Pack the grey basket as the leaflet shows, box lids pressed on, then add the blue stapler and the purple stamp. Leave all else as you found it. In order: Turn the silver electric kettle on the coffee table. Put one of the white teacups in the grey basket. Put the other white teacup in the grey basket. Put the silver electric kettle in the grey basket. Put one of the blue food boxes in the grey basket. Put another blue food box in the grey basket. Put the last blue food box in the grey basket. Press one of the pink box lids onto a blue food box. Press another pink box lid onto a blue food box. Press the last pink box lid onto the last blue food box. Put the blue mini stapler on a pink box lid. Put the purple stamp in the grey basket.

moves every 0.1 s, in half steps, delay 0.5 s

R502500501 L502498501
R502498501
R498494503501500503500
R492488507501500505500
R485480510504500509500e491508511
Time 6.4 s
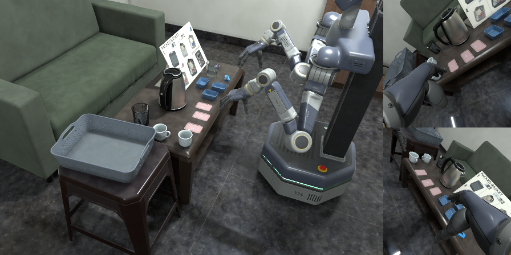C540 R592717639494599491401493486096t515488623i521606624m504606625r487607622l472604602e643699585 L563728553500600500593500464096t515512623i521394624m504394625r487393622l472396602e624729499

R480472511506500513500e490516517
R476466514508498514500e485514519
R472460516509498517500e482514524
R469454517510498519500e480516527
R467448518511496520500e478518531
R466442515515494522500e476520537
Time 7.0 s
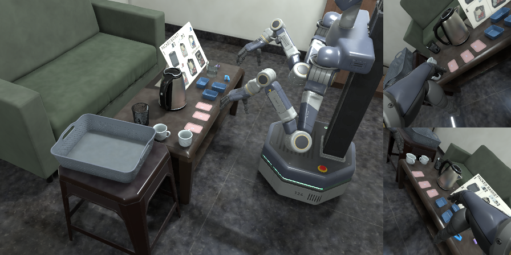C540 R588713641487599494402487485096t515488623i521606624m504606625r487607622l472604602e641700587 L563728553500600500593500464096t515512623i521394624m504394625r487393622l472396602e624729499

R466440511517492523500e477524544
R466440506518490522500e476526546
R468440503520488521500e478526547
R471444495520486521500e480528555
R473452487522484517500e483530562
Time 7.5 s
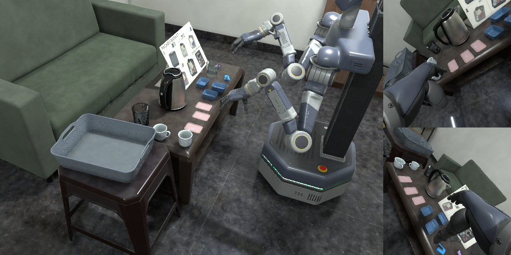C540 R578699645470595504407471479096t515488623i521606624m504606625r487607622l472604602e635704595 L563728553500600500593500464096t515512623i521394624m504394625r487393622l472396602e624729499

R476460482524482514500e484528564
R478466478524480511500e486526568
R484466484521482512500e485520574
R495458497517488514500e482512584
R507446511516494516500e478500594
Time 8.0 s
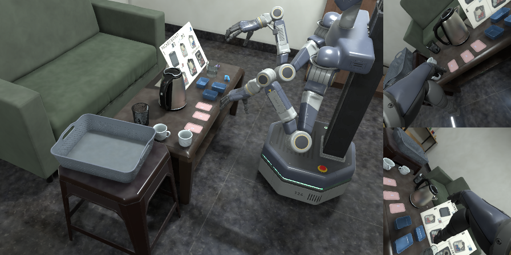C540 R568683645451585518417460461096t515488623i521606624m504606625r487607622l472604602e629712610 L563728553500600500593500464096t515512623i521394624m504394625r487393622l472396602e624729499

R518440522515496518500e480490599
R523446525514498515500e486484600
R525460521517498510500e494482603
R526476519520498505500e504482606
R526492519521500500500e513482606
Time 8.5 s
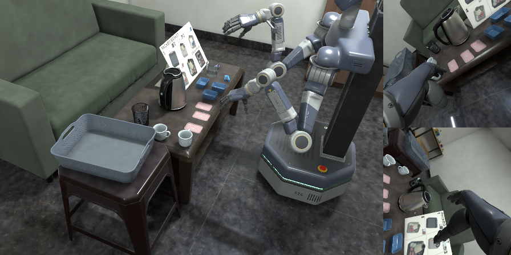C540 R565672643439574527428461443096t515488623i521606624m504606625r487607622l472604602e623715633 L563728553500600500593500464096t515512623i521394624m504394625r487393622l472396602e624729499

R523508520516502496500e523484604
R519520523512504495500e537490600
R512530523504508498500e550498593
R508538523494510499500e559506582
R507544520487510499500e565510575
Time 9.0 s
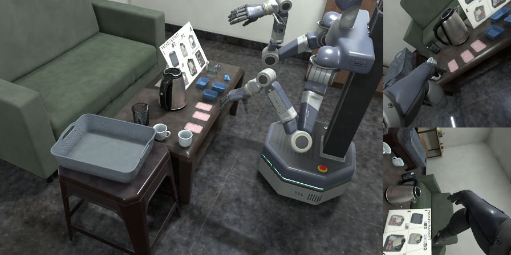C540 R571662649433563539431467435096t515488623i521606624m504606625r487607622l472604602e622710662 L563728553500600500593500464096t515512623i521394624m504394625r487393622l472396602e624729499

R509550517482508499500e570512566
R510554515480508498500e574512556
R512556511480506495500e573510549
R517558507476506493500e571510541
R520558505474506492500e569508533
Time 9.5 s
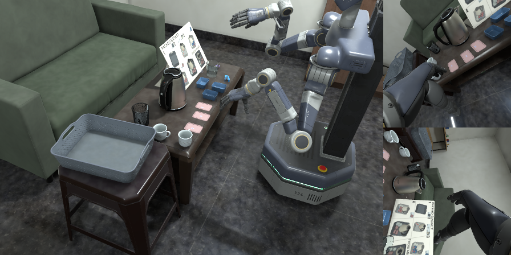C540 R574672655438565544426469441096t515488623i521606624m504606625r487607622l472604602e636710686 L563728553500600500593500464096t515512623i521394624m504394625r487393622l472396602e624729499

R521556503475504490500e567508527
R522552501475504490500e561506522
R523548500477506491500e557506517
R523542497477506491500e552506514
R521536496477504491500e547504511
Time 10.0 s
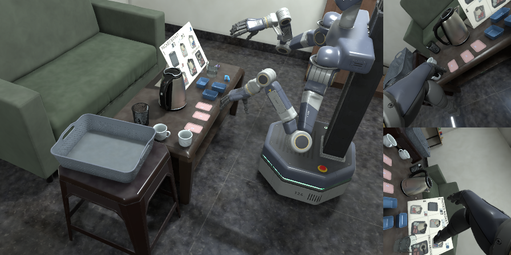C540 R578688658444576533420462453096t515488623i521606624m504606625r487607622l472604602e656713700 L563728553500600500593500464096t515512623i521394624m504394625r487393622l472396602e624729499

R521532496481504493500e543504506
R518526497482504494500e535504504
R514520496484504495500e529502503
R512516495489502496500e521500503
R509510496492502498500e513500501
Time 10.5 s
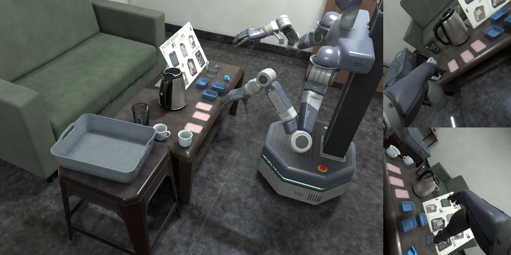C540 R584702657453586517415460466096t515488623i521606624m504606625r487607622l472604602e672714704 L563728553500600500593500464096t515512623i521394624m504394625r487393622l472396602e624729499

R505504499
hold
hold
hold
hold
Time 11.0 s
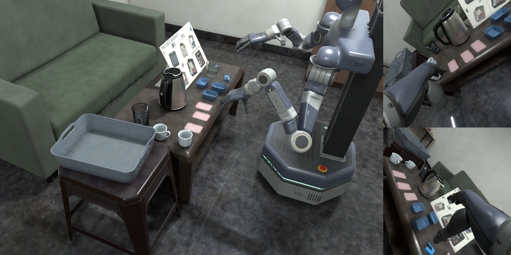C540 R588708655456590507412459474096t515488623i521606624m504606625r487607622l472604602e680715705 L563728553500600500593500464096t515512623i521394624m504394625r487393622l472396602e624729499

hold
R503498499
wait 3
R502496501 L500496500
R502484501e502482501 L501484498e502484501
R501466498e500464500 L503466499e502466501
R501454498e497456501 L502454501e498456499
R502450501e495454501 L502450501e494454499
R502454501e496456502 L500454500e496456500
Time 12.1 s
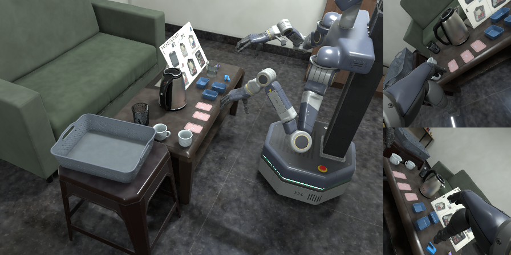C540 R588708655457590507412459474096t515488623i521606624m504606625r487607622l472604602e680715705 L563728553500600500593500464096t515512623i521394624m504394625r487393622l472396602e623728499

R501464498e503464499 L501464498e503464502
R501480498e507478495 L501480498e510476503
hold
hold
hold
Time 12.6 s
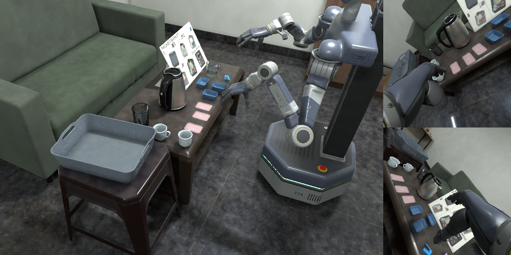C540 R588697655457590507412460475096t515488623i521606624m504606625r487607622l472604602e679703705 L563717553500600500593500464096t515512623i521394624m504394625r487393622l472396602e622717499

hold
hold
B503502502
L502498501 B512508507
B523516513
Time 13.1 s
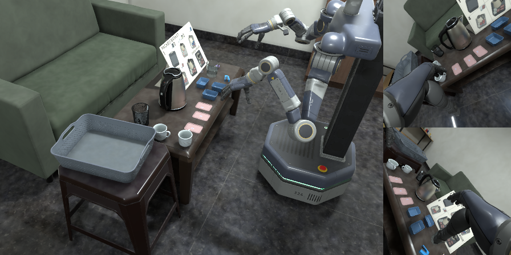C540 R588693655457590507412459474096t515488623i521606624m504606625r487607622l472604602e680700705 L563714553500600500593500464096t515512623i521394624m504394625r487393622l472396602e624714499

B534523519
B541529523
B546533526
B548534527
B547533527
L503498499 B543530525
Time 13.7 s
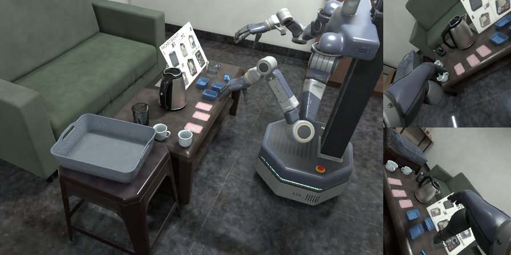C540 R578693651456590506413459472096t515488623i521606624m504606625r487607622l472604602e665700702 L556713548500600500594500467096t515512623i521394624m504394625r487393622l472396602e616714494

B537526521
B528520516
B518512511
B507505505
hold
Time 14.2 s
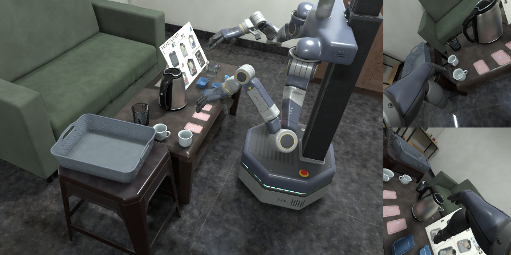C540 R541694630456590501416460463096t515488623i521606624m504606625r487607622l472604602e622700691 L529714527500600500597500477096t515512623i521394624m504394625r487393622l472396602e595714479

hold
hold
hold
R500500500
hold
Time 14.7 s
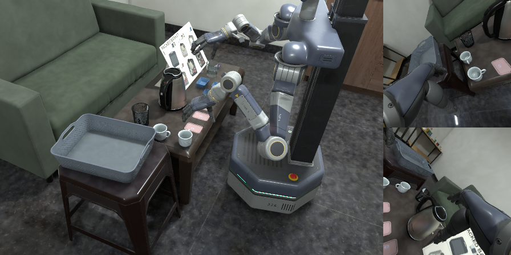C540 R526693621456590499418460460096t515488623i521606624m504606625r487607622l472604602e609700686 L519714516500600500598500481096t515512623i521394624m504394625r487393622l472396602e589714473

hold
Rt500499500i500502500
Rt500493497i500508496m500504498r500502499
Rt499485492i500517490m500513492r500509495l500505497
Rt499480487i500520487m500516489r500515491l499512491
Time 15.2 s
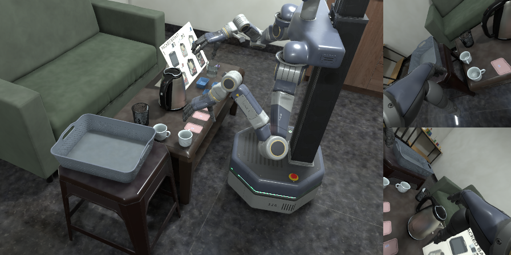C540 R527693621456590499418459460096t515488623i521606624m504606625r487607622l472604602e609700686 L520714516500600500598500481096t515512623i521394624m504394625r487393622l472396602e589714473

Rt499483487i500519486m500516488r500516489l499515488
Ri500513488m500514489r500515488l498515486
Rt501495495i500506493m500509493r500511491
Rt501498497i500502497l499506492
Rl499503496
R488502500503504499500t500505505i500494505m500495505r500494505l501497504 L497490498501500505500
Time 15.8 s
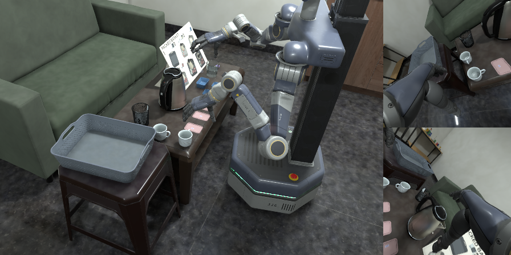C540 R527693621456590499418459460096t514469612i521624614m504622615r487620614l471614595e609700686 L520714516500600500598500481096t515512623i521394624m504394625r487393622l472396602e589714473

R468506500505510499500t500504505i500495505m500495505r500494505 L491474492504500514500
R452510503509516496500i500495504m500494504r500494505 L485464487504500521500
R446512510512526495500t500503502i500497502m500496502 L479460481505500528500
R443512515514532496500t500508504i500494503m500496501 L484462472506500534500
R439514518514534496500t501500500i500499501m500499501 L497466461508500535500
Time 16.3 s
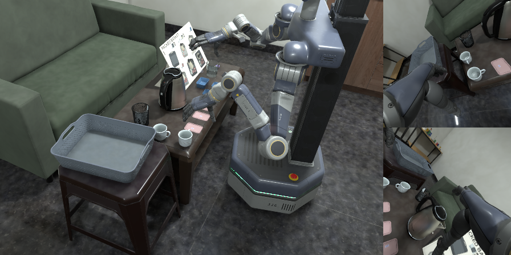C540 R526694621456590500417460460096t515465607i521629608m504630609r487630606l470623586e607700686 L519713516498600500598502481096t515512623i521394624m504394625r487393622l472396602e589714473

R440516516512534495500t500505503i500497502m500498501e432472474 L503468458505500531500
R442518508511532493500t501518508i500490504m500494502 L504470461505500524500e531528539
R445518496512532491500t500501500i500499500m500500501 L502478473503500515500e512522535
R445520482512532491500t500495497i500504498m500502500 L502492489500500507500e503510518
R450520474514530492500
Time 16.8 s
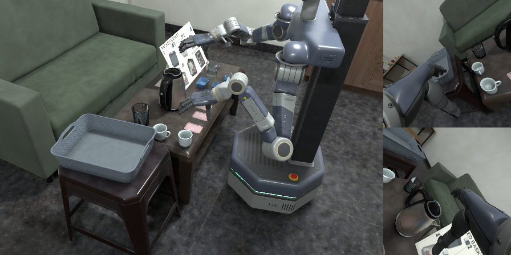C540 R510697625463591520408467478096t515473614i521621613m504623614r487624611l471620589e589695681 L514703510472596506594529482096t515512623i521394624m504394625r487393622l472396602e598719478

R458520469516528488500m500502499
R463520467517526487500t500498499
R466522467520526486500
R470524471521524484500
R472524477519524483500
